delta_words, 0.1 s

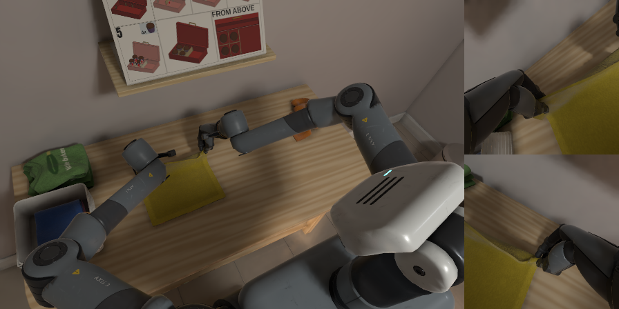R -12 895 659, -14 97 -22, -44 14 89, 0, tips 13 40 123, 24 54 124, 6 58 125, -13 50 121. L -201 896 557, 5 99 -11, 44 -12 -89, 0, tips 16 -37 125, 24 -52 125, 6 -52 125, -13 -48 121. Base. Camera 1757, 8 81 58, 100 -10 0

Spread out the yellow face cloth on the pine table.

R left 9 down 15 away 18 tipaway 0t508534482i498481490m500488494r500500500 L left 8 down 13 away 16 tipaway 0t506459478i498524489m500513493r500500500 B500500500
